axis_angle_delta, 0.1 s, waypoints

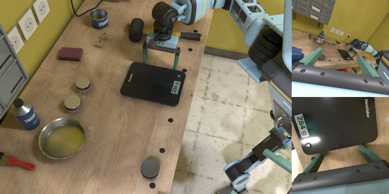R 286 -526 901, 15 15 -98, 71 -70 0, 110. L 391 35 1134, 27 -96 -7, -94 -28 21, 110. Camera 704 127 1741, -28 -52 -81, -88 48 -1

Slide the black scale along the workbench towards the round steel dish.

right position: 6.6 7.8 0.0; rotation: -0.21 -0.19 0.96 1.1
left position: 0.0 0.0 0.0
